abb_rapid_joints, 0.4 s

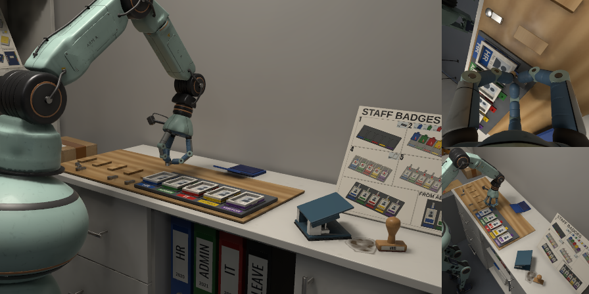R joints 1 39 94 0 62 0, 430 -7 61, -38 0 -93, 93 -1 -38, 11, tips 0 -13 131, 13 6 132, -13 6 132. Torso joints 281. Base. Camera -708 -1054 477, 78 58 -23, 60 -80 2
MoveAbsJ [0.7,39.2,93.7,-0.3,61.7,-0.1], vmax, fine, tool0;
g_MoveTo 11.4;
Set_thumb [0.0,-13.4,131.2];
Set_index [12.7,5.9,131.8];
Set_middle [-12.5,5.7,132.0];
Set_torso [281.2];
Set_base [0.0,0.0,0.0];

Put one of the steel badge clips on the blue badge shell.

MoveAbsJ [2.6,41.5,92.2,-1.1,60.6,-1.7], vmax, fine, tool0;
g_MoveTo 0.0;
Set_thumb [0.0,-13.7,131.5];
Set_index [9.3,5.5,129.9];
Set_middle [-8.8,5.0,130.1];
Set_base [0.1,-0.1,0.0];
